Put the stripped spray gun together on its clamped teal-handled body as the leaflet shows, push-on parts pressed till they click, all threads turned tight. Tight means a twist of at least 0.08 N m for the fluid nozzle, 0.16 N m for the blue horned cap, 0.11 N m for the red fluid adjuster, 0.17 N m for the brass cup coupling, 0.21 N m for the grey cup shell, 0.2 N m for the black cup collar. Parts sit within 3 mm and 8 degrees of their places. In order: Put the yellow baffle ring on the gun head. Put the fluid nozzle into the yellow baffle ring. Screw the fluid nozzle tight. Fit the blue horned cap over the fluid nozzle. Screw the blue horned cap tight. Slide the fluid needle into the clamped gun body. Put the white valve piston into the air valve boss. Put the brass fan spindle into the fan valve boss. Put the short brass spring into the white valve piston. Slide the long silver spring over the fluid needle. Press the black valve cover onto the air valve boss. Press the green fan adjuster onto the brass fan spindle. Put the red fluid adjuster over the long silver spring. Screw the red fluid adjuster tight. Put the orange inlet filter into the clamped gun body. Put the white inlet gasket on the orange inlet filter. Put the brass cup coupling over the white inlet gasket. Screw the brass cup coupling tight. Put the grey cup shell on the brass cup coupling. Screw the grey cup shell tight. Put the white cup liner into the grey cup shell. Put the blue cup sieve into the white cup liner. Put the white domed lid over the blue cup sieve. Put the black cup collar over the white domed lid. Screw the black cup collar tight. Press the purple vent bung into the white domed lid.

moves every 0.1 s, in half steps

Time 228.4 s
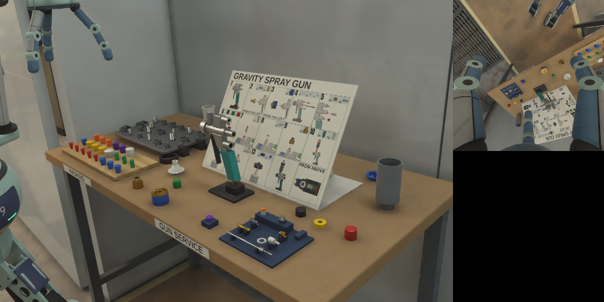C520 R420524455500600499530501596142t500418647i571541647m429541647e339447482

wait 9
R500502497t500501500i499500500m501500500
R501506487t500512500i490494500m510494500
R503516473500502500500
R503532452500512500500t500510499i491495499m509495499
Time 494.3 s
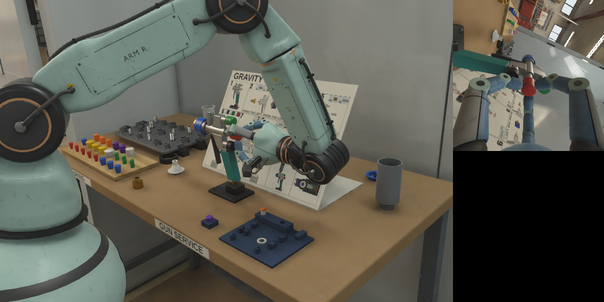C520 R499581491431500572506400506023t500481633i517510633m483510633e502504438

Rt500503500i496497500m504498500
R500500500503500497500t500500499i498498498m503499498
Rt500504496i493496494m507496494
Rt500508494i489493491m512493491
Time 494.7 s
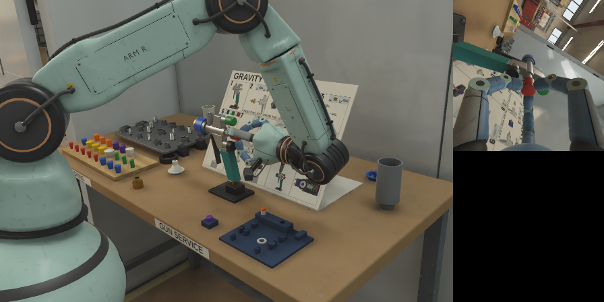C520 R499581491431500572502400502019t500482632i515509632m485509632e502504438

R500500500495500506500i488493491
R501500499467498535500
R501500499438498568500i489493493
R503500500423500584500
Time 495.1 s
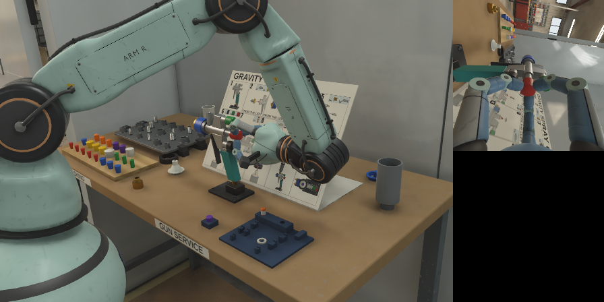C520 R499581491431500572535412533018t500482631i515508631m485509631e502504438

R503500500420500587500i489494493
R501500499422498583500
R500500500420498584500
R500500500422500586500
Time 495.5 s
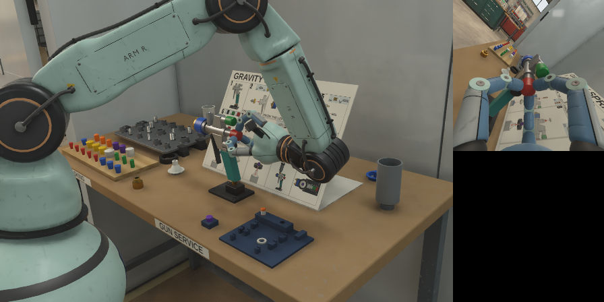C520 R499581491431500572571482568018t500482631i515508631m485509631e502504438

R501500499423500584500
R501500499423500584500m510492493
R501500499420500584500
R501500499420498584500
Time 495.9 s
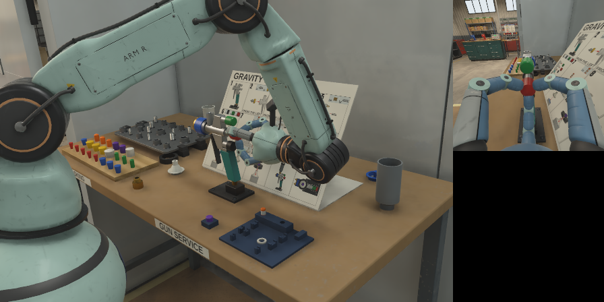C520 R499581491431500572556564553018t500482631i515508631m485509632e502504438

R500500500422498586500
R500500500422500586500
R501500499420500584500
R501500499422500583500
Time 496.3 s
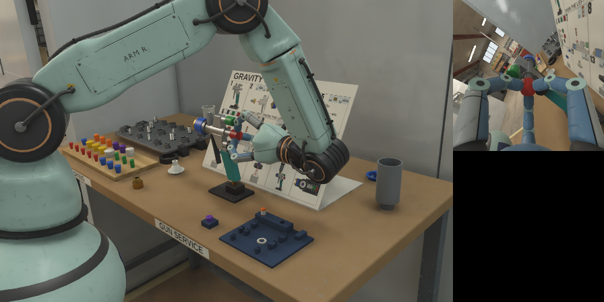C520 R499581491431500572501600501018t500482631i514508631m485509632e502504439

R500500500423500584500
R500500500420500587500
R501500499420498584500
R501500499422498583500m510491492
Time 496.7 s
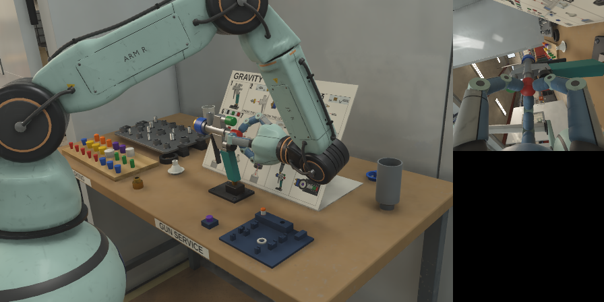C520 R499581491430500572445564447018t500482631i514508631m485509632e502504439

R500500500422500583500
R500500500420500584500
R501500499420500587500
R501500499422500586500
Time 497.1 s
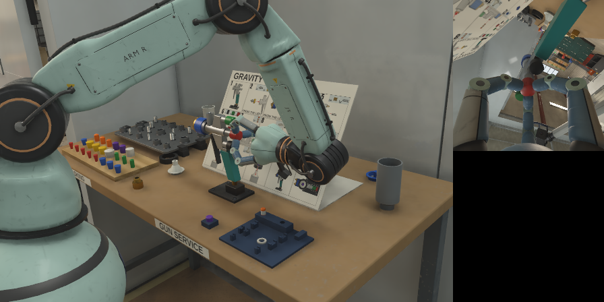C520 R499581491431500572429482432018t500482631i514508631m485508632e502504438

R501500501420498584500t500506497i492496495m508494495
R501500501422498583500t500502499i497499498m503498498
R503500500432500574500t500499500i501500500m499500500
R500500500488500513500t500497500i502501500m497501500
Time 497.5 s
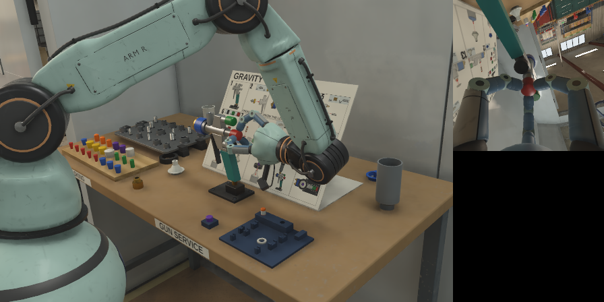C520 R499581491431500573456421458021t500481632i516509632m484510632e502504438

R500500500548500449500t500495500i503502500m496502500
R500500500574500419500
R500500500577500416500t500498500m498501500
R500500500580500416500t500499500i502501500m499501500
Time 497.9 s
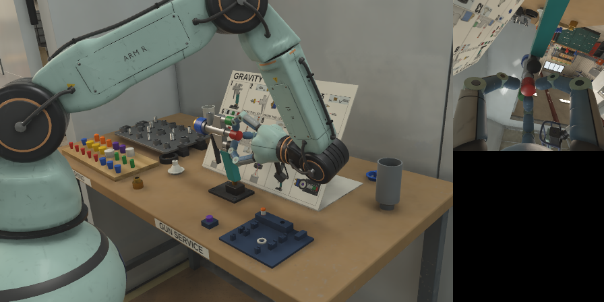C520 R499581491431500572429488431028t500477632i518510632m480511632e502504438

R500500500580500416500i502501500m499501500
R500500500580502416500t500499501
R500500500580502416500i501501501
R500500500577502416500
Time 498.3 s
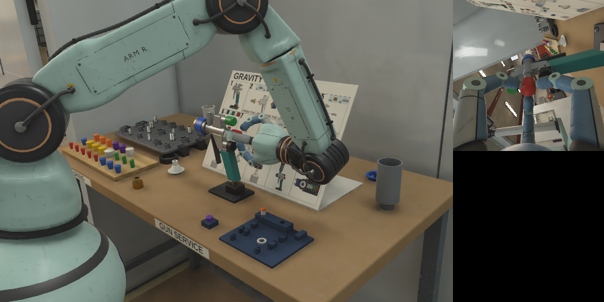C520 R499581491431500572447569450031t500476633i520511632m480512632e502504438

R500500500577502416500
R500500500581500414500
R500500500580500416500
R500500500578500414500
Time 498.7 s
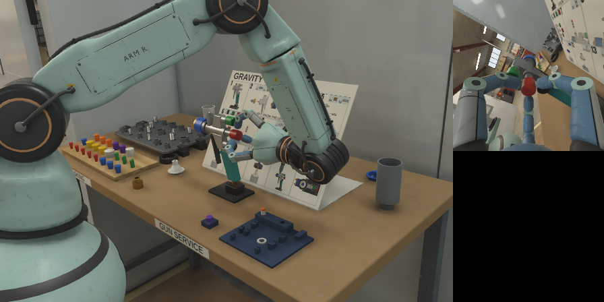C520 R499581491431500572505600505031t500476633i520512633m480512632e502504438

R500500500577502416500
R500500500580502416500
R500500500580500416500
R500500500578500414500
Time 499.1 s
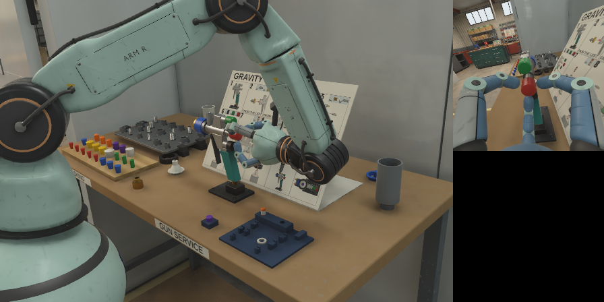C520 R499581491431500572559558556031t500476633i520512633m480512632e502504438

R500500500578500414500
R500500500580500416500
R500500500580500416500
R500500500578500414500
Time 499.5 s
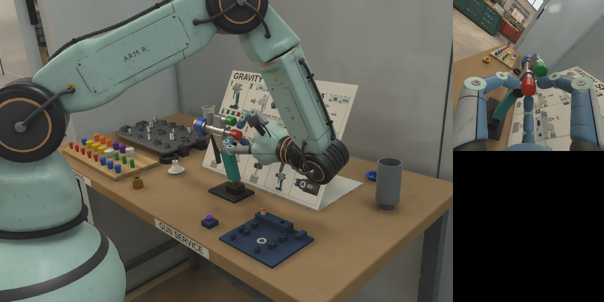C520 R499581491431500572570474567031t500476633i520512633m480512632e502504438

R500500500578502414500
R500500500580502416500
R500500500580500416500t500506500i495497500m504498501
R500500500577500416500
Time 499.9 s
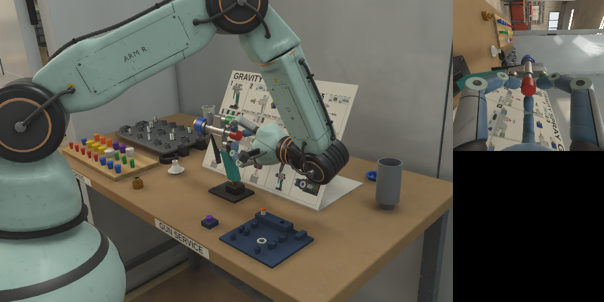C520 R499581491431500572531409529027t500479633i518511633m481511633e502504438

R500500500573500420500i495497500m504498500
R500500500547500450500t500504500i496498500m505497500
R500500500515500484500t500500499i498499498m502498498
Rt500504496i493495494m507496495
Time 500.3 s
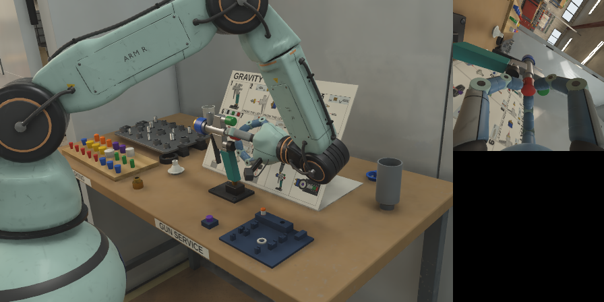C520 R499581491431500572502400502021t500481633i515509633m484509633e502504438

Rt500507494i489493491m511494491
R501500501495500506500t500506496i491494494m509495494
R503500500471500533500i491494494m509495494
R501500499442500563500t500507496i489493493m510494493
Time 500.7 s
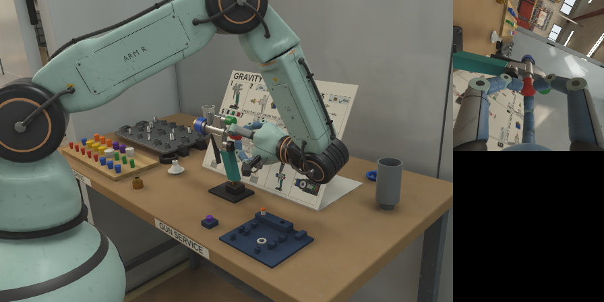C520 R499581491431500572518403517019t500482631i515508632m485509631e502504439

R501500499427500577500i488493492m511493493
R501500499424500580500t500508495
R503500500427500580500i488494492
R500502500427500580500m511492492
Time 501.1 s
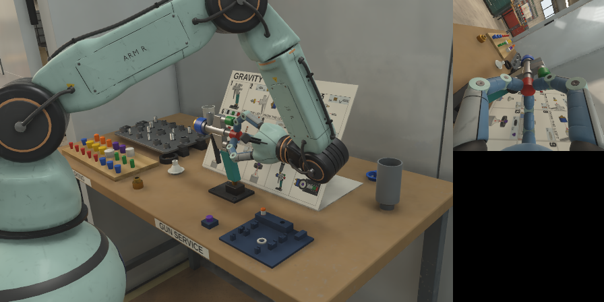C520 R499580491431500572564452561019t500482632i515507632m486509632e502504438

R500502500427498580500
R500500500427498580500
R501500499427498580500
R501500499427500580500
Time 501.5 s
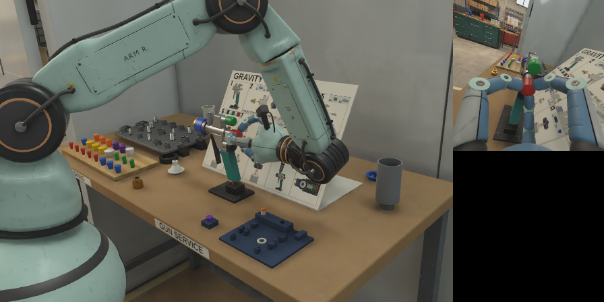C520 R499581491431500572568531566019t500482632i515507632m486509632e502504439

R500500500424500580500
R500500500425498578500
R500500500428498578500
R500500500427500580500
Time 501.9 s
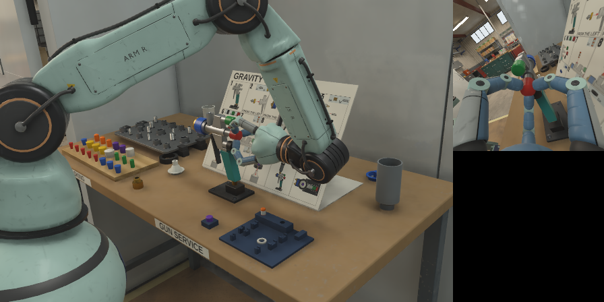C520 R499581491430500572530591529019t500482632i515507632m485509632e502504439

R501500499428500578500
R501500499427500580500i487495492m510491492
R500500500425500578500
R500500500425498578500
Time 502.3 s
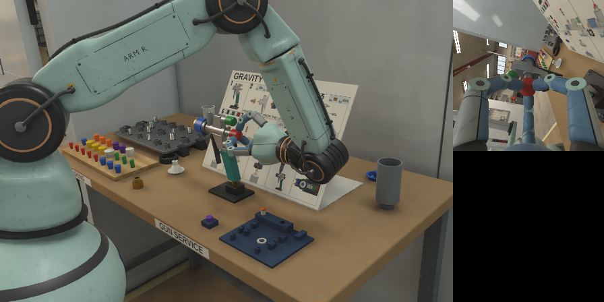C520 R499581491431500572473593474019t500482632i514508632m485509632e502504439

R500500500427498580500
R500500500428500578500
R500500500427500577500
R501498499427500577500
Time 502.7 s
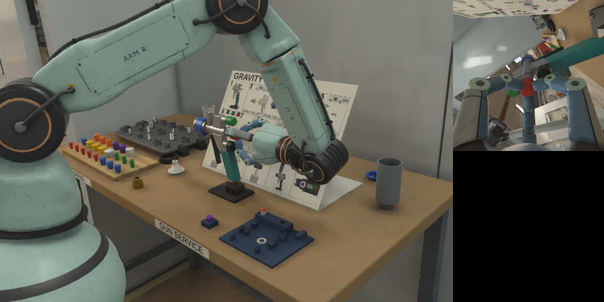C520 R499581491431500572433536435019t500482632i514508632m485509632e502504439

R500498500427500580500
R500500500427500580500
R501500501427498580500
R501500501425498578500t500506496i491495494m508493494
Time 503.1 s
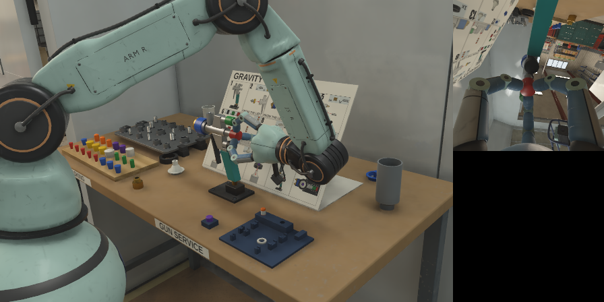C520 R499581491431500572435457437019t500482631i514508632m485509632e502504439

R501500501424500580500t500502499i497498498m503498498
R501500501438500568500t500499500i501500500m499500500
R501500501491500510500t500497500i503501500m497502500
R500500500548500449500t500495500i504502500m496502500
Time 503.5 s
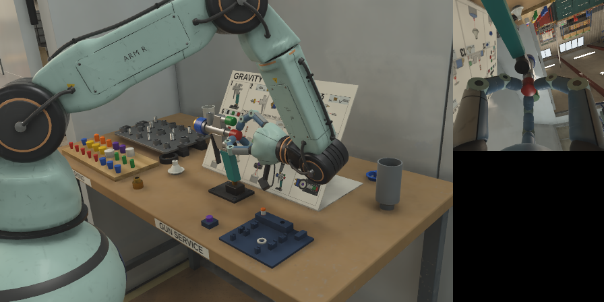C520 R499581491431500572449430451023t500480632i517509632m483510632e502504439

R500500500574500419500
R500500500580500413500i503502500
R500500500578502417500m498501500
R500500500580502416500
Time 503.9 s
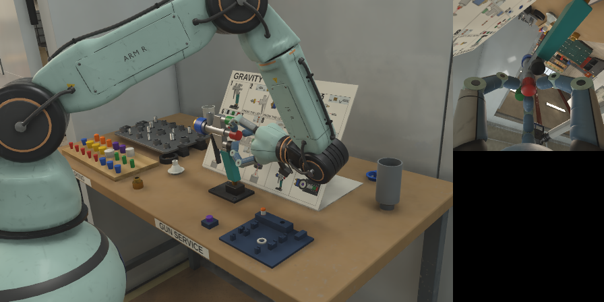C520 R499581491431500572428510431030t500477632i520511632m480512632e502504439

R500500500580500413500
R500500500578500414500t500500501
R500500500578502417500
R500500500578502417500
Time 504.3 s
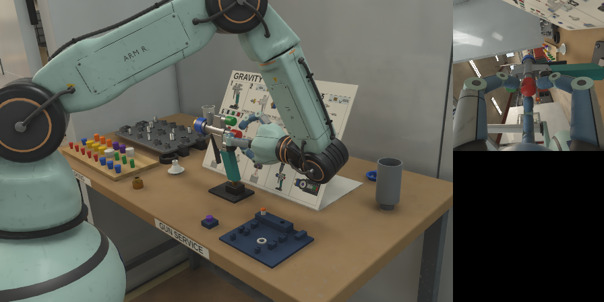C520 R499581491431500572460583462031t500476633i520511632m479512632e502504439

R500500500581500414500
R500500500577500416500
R500500500578500414500
R500500500578500417500
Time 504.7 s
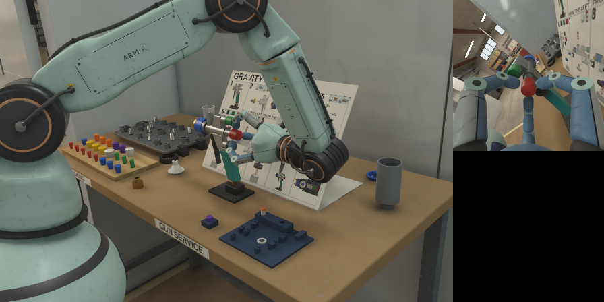C520 R499581491431500572521596520031t500476633i520511632m479512632e502504439

R500500500578500417500
R500500500578502417500
R500500500580502416500
R500500500580500413500
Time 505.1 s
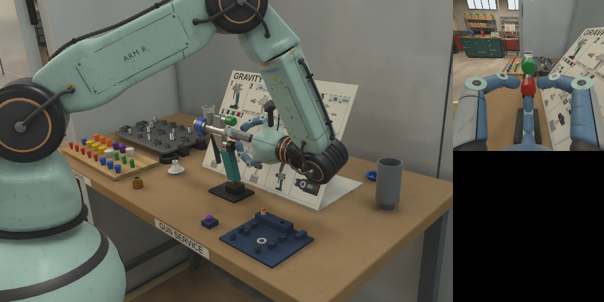C520 R499581491431500572567539564031t500476633i520511632m479512632e502504439

R500500500578500414500
R500500500580500416500
R500500500580500416500
R500500500578502414500
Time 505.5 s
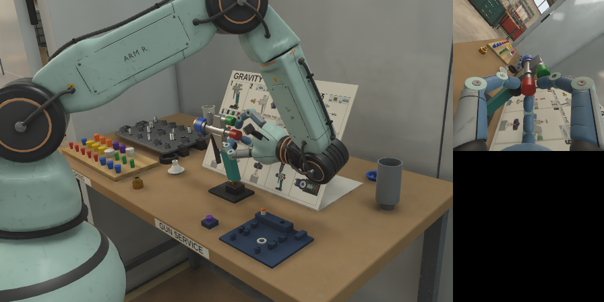C520 R499581491431500572564454561031t500476633i520511632m479512632e502504439

R500500500578502414500
R500500500578500414500t500505500i496498501m504498501
R500500500577500416500
R500500500575500422500t500505500i496498500m504498500
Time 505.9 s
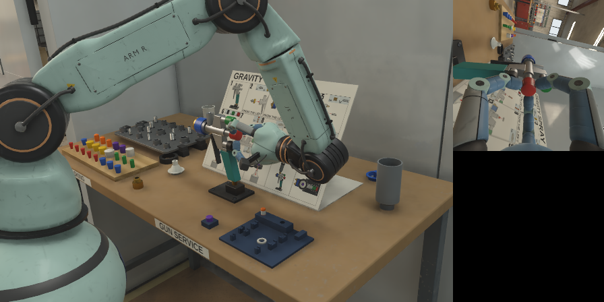C520 R499581491431500572516403516024t500481633i517510633m482510633e502504439

R500500500547500450500t500504500i495497500m505497500
R500500500516500482500t500499499i498499499m502499499
Rt500503497i494496496m506497496
Rt500507494i489493491m510494492
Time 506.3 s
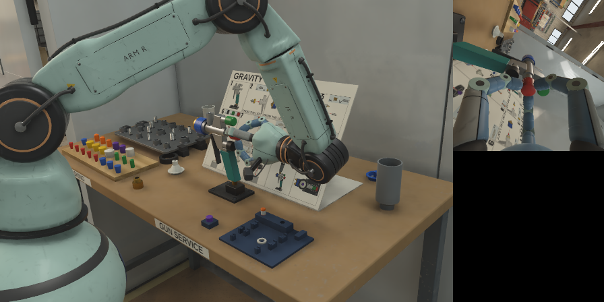C520 R499581491431500572502400502020t500482632i515509632m484509632e502504439

R500500500495500506500t500506496i491495493m508495494
R501500499468500533500i492495494m508496495
R501500499442500563500t500506497i491494494m509495494
R501500499430500577500t500507496i489493492m510494493
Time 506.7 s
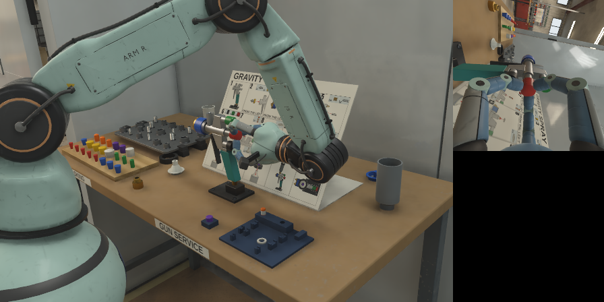C520 R499581491431500572532410530019t500482631i515508632m485509631e502504439

R501500499426500581500m511493493
R501500499427498580500
R501500499428498578500
R501500499427500577500
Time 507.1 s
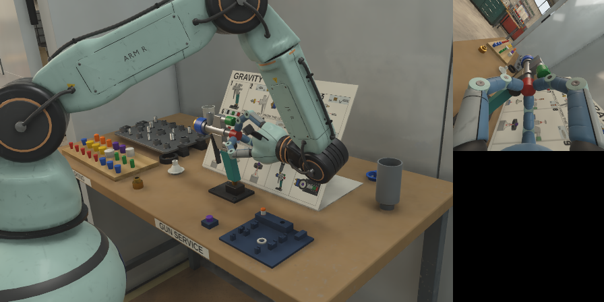C520 R499581491431500572569471566018t500482631i515508632m486509631e502504439

R501500499427500577500
R501500499426500581500
R501500499427500580500
R501500499428500578500
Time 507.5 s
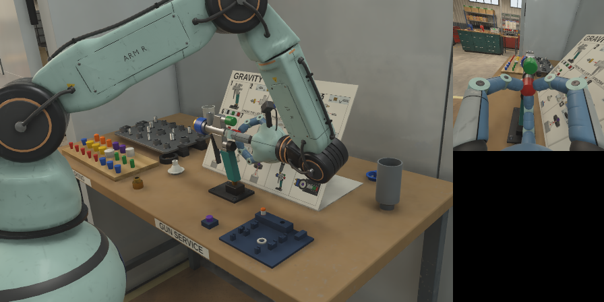C520 R499581491431500572563550560018t500482631i515508632m486509632e502504439

R501500499427500580500
R501500499427498580500
R501500499427498580500
R501500499425500578500
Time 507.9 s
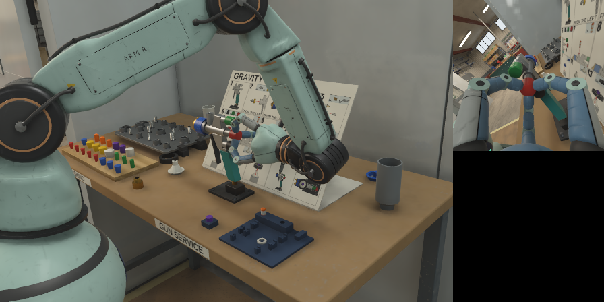C520 R499581491430500572516597516018t500482632i515508632m486509632e502504439

R501500499425500578500m510492492
R503500500427500580500
R503500500427500580500
R501500499427500577500
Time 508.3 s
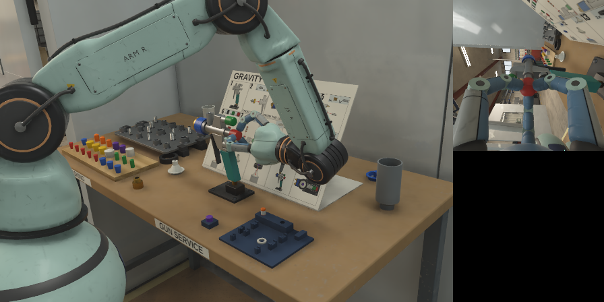C520 R499581491431500572460583462018t500482632i515508631m485508632e502504439

R501500499427500577500
R503500500427498580500
R503500500427498580500
R503500500427500577500
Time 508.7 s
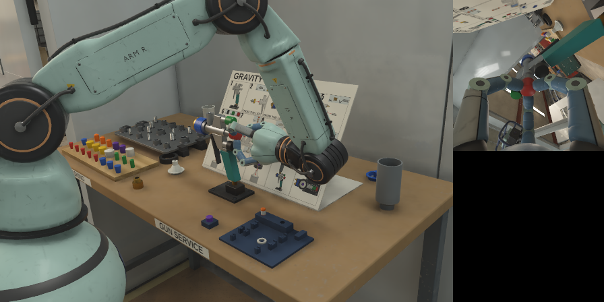C520 R499581491431500572429517432018t500482631i515508631m485508632e502504439

R503500500427500577500
R503500500427500580500
R503500500427498580500t500506497i492495495m508494495
R501500499425498578500t500502499i497498498m503498498
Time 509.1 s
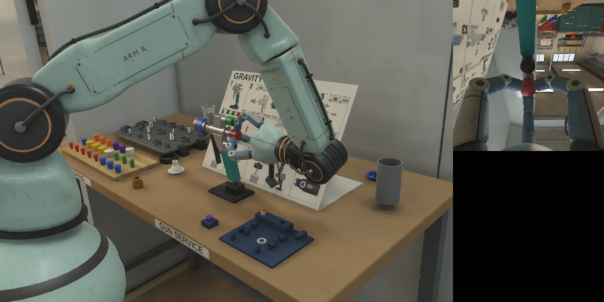C520 R499581491431500572443440444019t500482632i515508632m485508632e502504439

R501500499436498566500t500499500i501500500m499500500
R501502499491500510500t500497500i502502500m497501500
R501502501548500449500t500495500i503503500m496502500
R501500501575502422500
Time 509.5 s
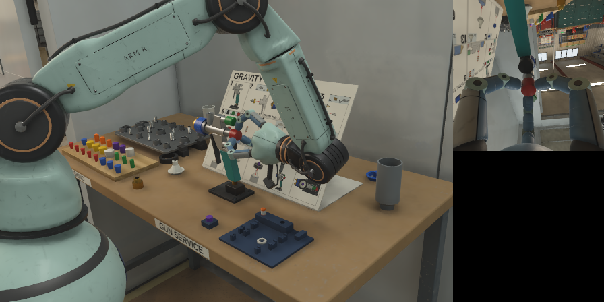C520 R499581491431500572439446441026t500478632i518510632m482510632e502504439

R500500500578502417500t500498500
R499500499580500413500i502501500m498501500
R500498500580500413500i502501500
R500498500580502416500m499501500
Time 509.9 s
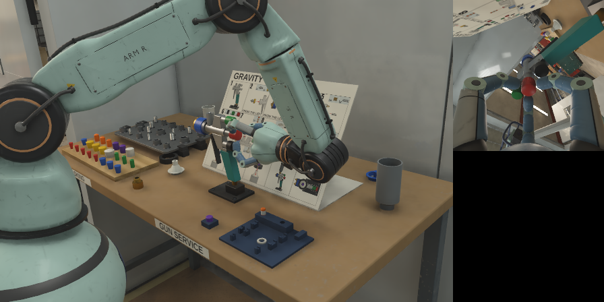C520 R499580491431500572432532434030t500477632i520511632m480511632e502504439

R500500500578502417500t500499500
R500502500577500416500
R500502500578500414500
R500500500580500416500
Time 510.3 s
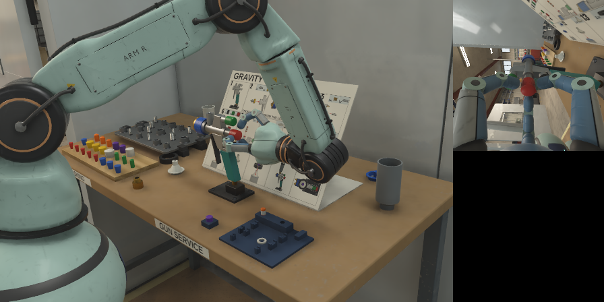C520 R499581491431500572474593475031t500476632i520512632m480512632e502504439

R500500500581502414500
R500500500580502416500
R500500500577500416500
R500500500578500414500
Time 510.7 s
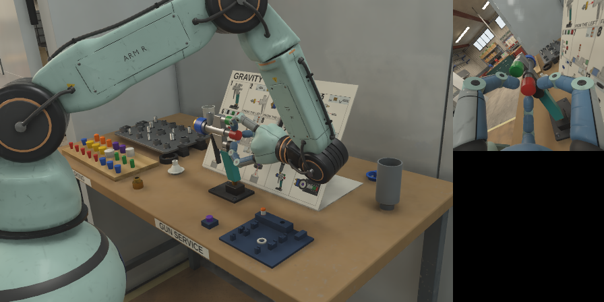C520 R499581491431500572535587534031t500476632i520512632m480512632e502504439

R500500500580500416500t500505500i496498500m504498500
R500500500578500417500t500505500
R500500500572500422500t500504500i496498500m504498500
R500500500547500450500t500503501i496498500m504497500
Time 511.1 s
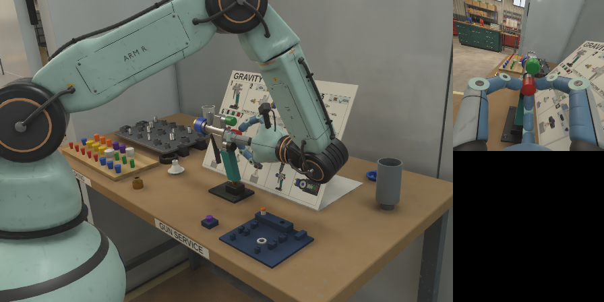C520 R499581491431500572570525567023t500481632i517510632m483510632e502504439

Rt500503501i496498500m504497500
Rt500500501i501500500m499500500
Rt500502498i495497497m505498497
R499500501495500506500t500507495i489493492m511494492
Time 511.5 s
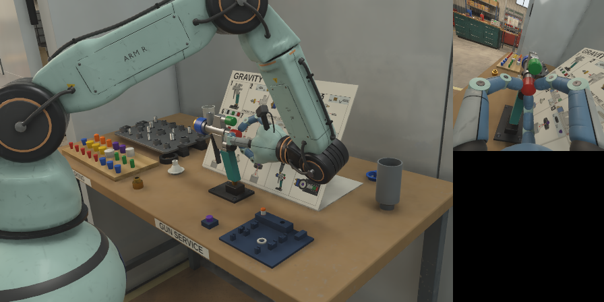C520 R499581491431500572570522568020t500482632i516509632m485509632e502504439

R499500501467500535500t500513490i481489485m519489485
R500500500439500566500t500518486i475486477m524486477
R501500499427500580500t500518486m524486477
R501498499423500581500i475487477
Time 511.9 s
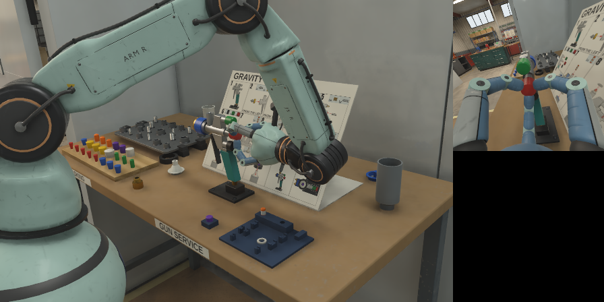C520 R499581491431500572546577544018t500483631i516508632m486509631e502504439

R501498499422498583500m523485478
R503498500423498584500t500517487
R503500500424500583500t500516488i475488479m522485480
R503500500422500583500
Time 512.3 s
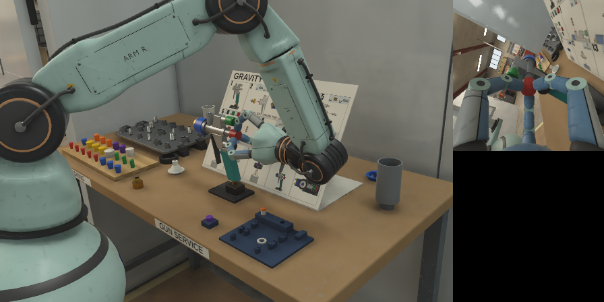C520 R499581491431500572487598488018t500483631i515508632m486509632e502504439

R503500500423498581500i477489481m521486481
R503500500423498581500t500515489m520486481
R503500500422500583500m520486482
R503500500422500583500i478490482
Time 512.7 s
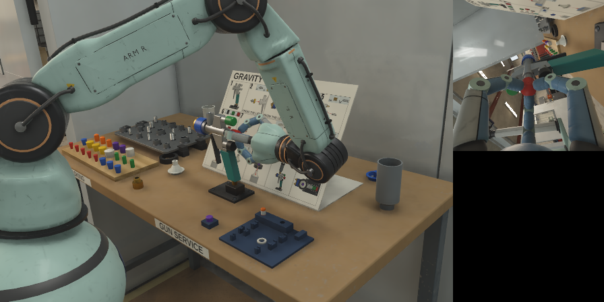C520 R499581491431500572438551440018t500483631i515508632m486509632e502504439

R503502500424500583500
R503502500426500581500
R503502500422500583500
R501502499422498583500
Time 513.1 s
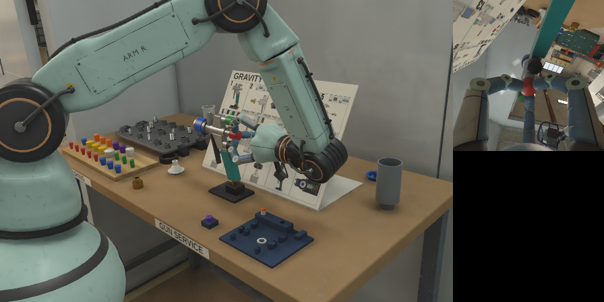C520 R499581492431500572431470434018t500483631i516507632m487511632e502504439

R501502499423498584500t500514490i477491482m518485482
R500502500428500578500
R500502500453500550500i474496481m516479481
Ri475499482m514477481
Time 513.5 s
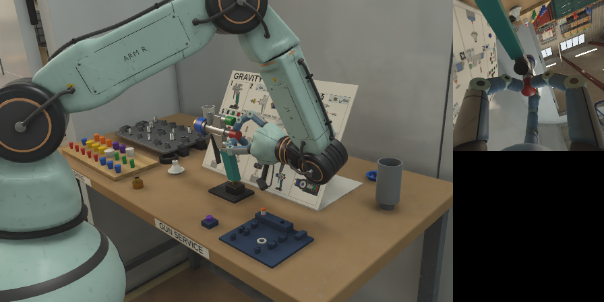C520 R499581491431500572456420458019t500483631i517501632m490516632e502504439

Rt500513491i474501483m513476482
R500500500499500501500i474502483m512475482
Rm511474482
Rt500510494i480500488m511480487
R501500501497500503500t500503498i493500497m504494497
Rt500499500i501500500m499501500
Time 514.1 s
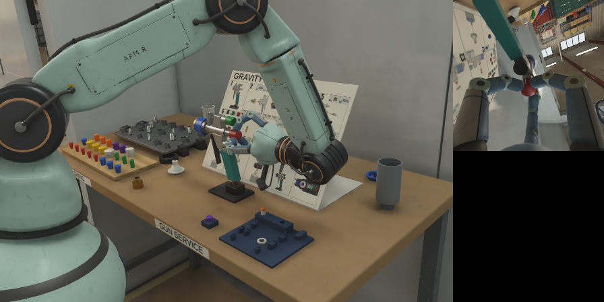C520 R499581491431500572457420459020t500483631i517502632m490516632e502504439

R501500501497500503500t500497500i503501500m497502500
Rt500495500i505503500m495502500
Rt500493500i505507500m492501500
Rt500496501i502508501m493497501
